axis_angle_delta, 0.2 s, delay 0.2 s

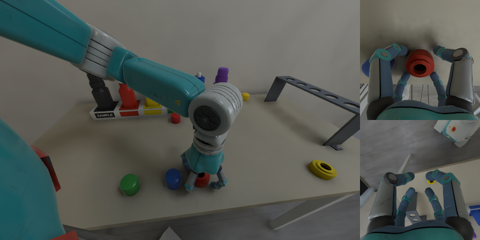R 441 -283 246, 2 0 -100, 27 96 0, 33, tips 0 -23 123, 23 0 123, 0 23 123, -23 0 123. L 308 111 17, -1 1 -100, 100 -1 -1, 65, tips 0 39 123, 39 0 123, 0 -39 123, -39 0 123. Base. Head 38 38. Camera 144 53 335, 62 48 -62, 61 -79 0

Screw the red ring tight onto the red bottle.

right position: 0.0 0.0 0.0; gripper: 3.3; index: 0.0 0.0 0.0; middle: 0.0 0.0 0.0; ring: 0.0 0.0 -0.1
left position: 0.0 0.0 0.0; gripper: 3.4; thumb: 0.0 -1.1 0.0; index: -1.0 0.0 0.0; middle: 0.0 1.0 0.0; ring: 1.1 0.0 -0.1
base: 0.0 0.0 0.0
